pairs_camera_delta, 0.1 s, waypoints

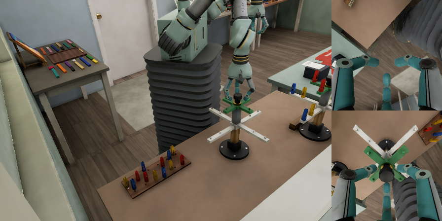R 299 -63 991, 10 83 55, -75 -30 59, 53, tips 0 -34 146, 30 17 146, -30 18 146. L 477 -418 1295, 10 83 55, -94 27 -23, 38, tips 0 27 132, 23 -13 132, -23 -13 132. Base. Camera 829, -10 -83 -55

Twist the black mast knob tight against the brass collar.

R: position x=-1 y=+0 z=-1 rotation rx=-3.5 ry=-27.8 rz=-18.4 grip=+1 thumb thumb_x=+0 thumb_y=+0 thumb_z=+0 index index_x=+0 index_y=+0 index_z=+0 middle middle_x=+0 middle_y=+0 middle_z=+0 | L: position x=+0 y=+0 z=+0 rotation rx=+0.3 ry=+0.3 rz=+0.3 grip=-1 thumb thumb_x=+0 thumb_y=+1 thumb_z=+0 index index_x=+1 index_y=+1 index_z=+0 middle middle_x=+0 middle_y=+0 middle_z=+0 | base forward=+0 left=+0 turn_left=+0.0
